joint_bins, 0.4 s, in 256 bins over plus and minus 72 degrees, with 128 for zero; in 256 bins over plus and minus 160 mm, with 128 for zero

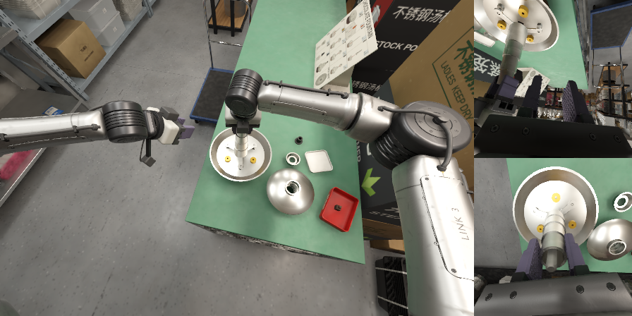R joints 89 15 -94 90 80 -83 74, 552 8 249, 17 1 -99, 4 -100 -1, 35. L joints 104 55 -114 122 65 -41 40, 520 179 276, 49 -41 -77, 64 77 0, 33. Torso joints 468. Base. Camera 221 4 716, 43 3 -90, 6 -100 0

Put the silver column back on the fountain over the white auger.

128 128 128 128 127 127 128 2 128 128 128 128 129 128 128 91 126 128 128 128
